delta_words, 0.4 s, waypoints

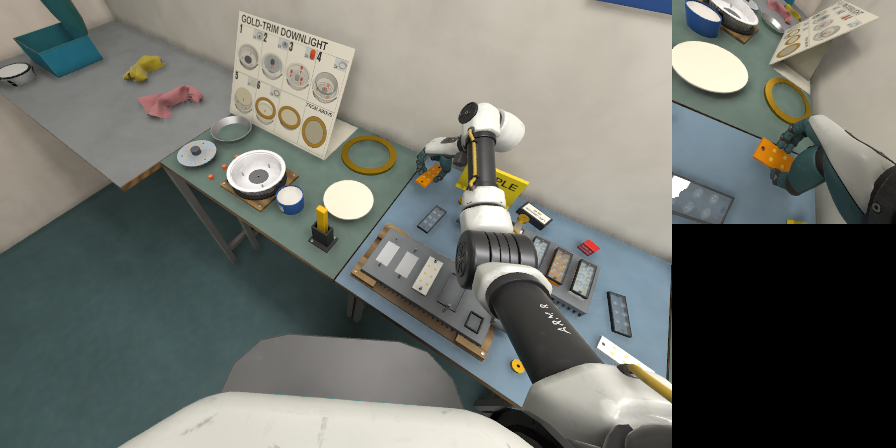R 265 574 555, 0 100 0, -68 0 73, 30, tips 15 24 124, 24 68 126, 7 68 125, -10 41 56, -22 41 51. Base. Camera 646, 0 83 56, 100 0 0

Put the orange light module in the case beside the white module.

R left 26 up 5 near 12 ccw 12 close 15t501511497i499495499m500495498r500501500l501500501 B500500500
